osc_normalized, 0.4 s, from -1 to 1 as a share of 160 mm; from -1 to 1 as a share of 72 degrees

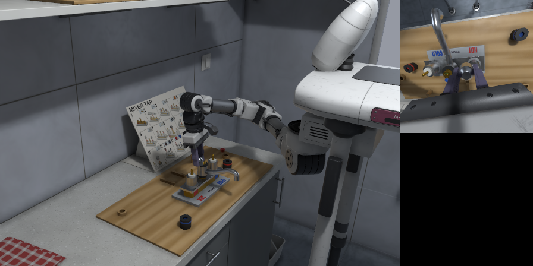R 603 62 164, -11 -7 -99, -13 99 -5, 31. Base. Camera -73 1123 801, 50 -78 -39, -84 -55 3

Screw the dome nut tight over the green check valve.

[0.108, -0.270, -0.015, 0.026, 0.041, 0.288, 1.00, 0.000, 0.000, 0.000]
